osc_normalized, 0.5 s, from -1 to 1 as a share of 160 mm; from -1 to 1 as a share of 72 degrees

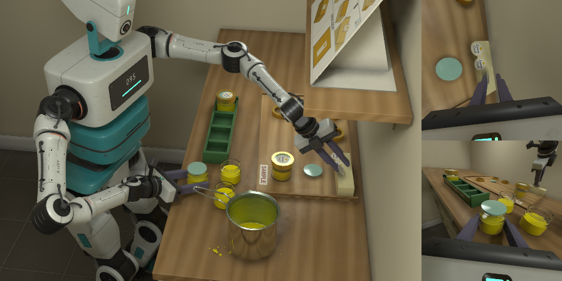R 366 12 22, 40 85 -34, 91 -43 0, 66. L 772 218 87, 60 24 -77, 71 28 64, 26. Base. Camera 1087 -1220 1290, -38 69 -61, 88 47 -1

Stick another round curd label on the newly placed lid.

[0.000, 0.000, 0.000, 0.000, 0.000, 0.000, 0.15, 0.004, 0.002, 0.003, 0.000, 0.000, 0.000, 1.00, 0.000, 0.000, 0.000]
